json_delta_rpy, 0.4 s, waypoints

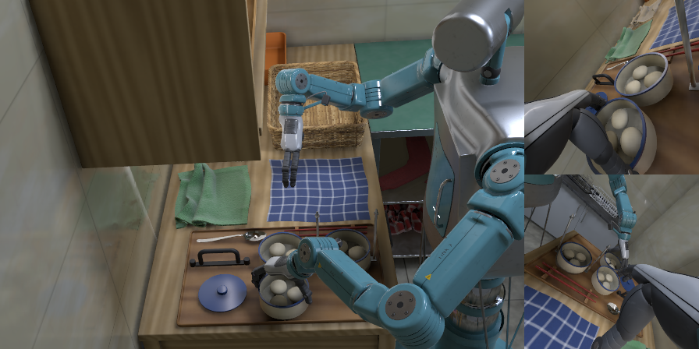R 459 -179 173, 0 0 -100, 18 98 0, 96, tips 15 -33 109, 21 126 110, 4 126 112. L 500 124 42, 1 -1 -100, -87 50 -1, 96, tips 15 21 118, 21 -113 120, 4 -110 123. Base. Camera 441 1137 1221, 6 -78 -63, -100 -2 -7

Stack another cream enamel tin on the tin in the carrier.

{"right": {"position": {"x": 0.2, "y": 0.4, "z": 0.7}, "rotation": {"roll": -0.1, "pitch": 0.0, "yaw": -0.2}, "thumb": {"thumb_x": -0.2, "thumb_y": -0.9, "thumb_z": -1.1}, "index": {"index_x": 0.0, "index_y": 0.5, "index_z": -0.4}, "middle": {"middle_x": 0.0, "middle_y": -0.1, "middle_z": -0.7}}, "left": {"position": {"x": 0.2, "y": 1.1, "z": 4.3}, "rotation": {"roll": 0.3, "pitch": 0.2, "yaw": -0.6}, "thumb": {"thumb_x": -1.2, "thumb_y": -10.2, "thumb_z": 3.4}, "index": {"index_x": -0.5, "index_y": 13.4, "index_z": 4.9}, "middle": {"middle_x": 1.0, "middle_y": 5.0, "middle_z": 1.1}}, "base": {"forward": 0.0, "left": -0.2, "turn_left": 0.0}}
